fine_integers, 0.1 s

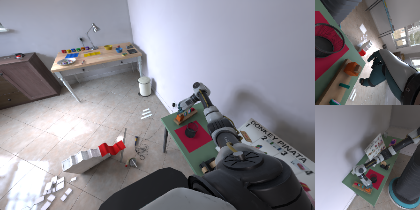R 475 -441 132, 34 6 -94, -16 99 1, 42, tips 15 7 124, 15 86 125, 6 44 74, -10 40 66, -22 39 60. Base. Head -25 46. Camera 66 -40 769, 63 -29 -72, -42 -91 0
47455,-44052,13156,-2199,27783,474,4222,1512,749,12428,1508,8591,12500,617,4351,7421,-985,3977,6587,-2154,3860,5966,0,0,0,-4351,8030

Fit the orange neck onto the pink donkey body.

47333,-44073,12349,-2473,27837,403,4236,1508,762,12430,1512,8588,12498,619,4352,7432,-990,3974,6577,-2131,3855,5972,0,5,1,-4344,8033
